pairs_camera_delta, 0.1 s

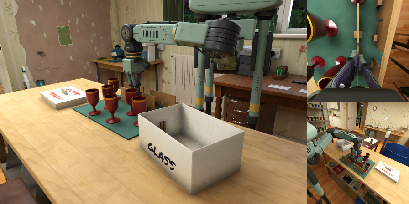R -73 -40 941, 3 94 34, 71 -26 65, 2. Base. Camera 1208, -3 -94 -34

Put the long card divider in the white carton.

position x=-1 y=-16 z=-6 grip=-2 | base forward=+0 left=+0 turn_left=+0.0
